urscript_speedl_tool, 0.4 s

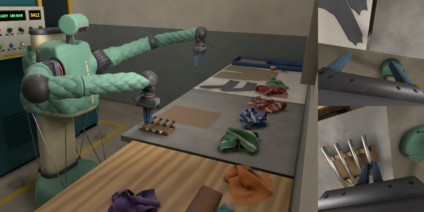R -46 555 1408, 0 100 -1, -89 0 45, 11. L 293 397 2136, 0 100 0, -50 0 -86, 110. Base. Camera 1393, 1 32 95, 100 -2 0

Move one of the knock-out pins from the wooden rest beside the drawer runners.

speedl(in_tool([-0.113, -0.011, -0.073, 0.00, 0.00, 0.00]), a=5) # right
rq_move(238) # right
speedl(in_tool([0.000, -0.001, 0.000, 0.00, 0.00, 0.00]), a=5) # left
rq_move(0) # left
set_base([0.000, 0.000, 0.000])
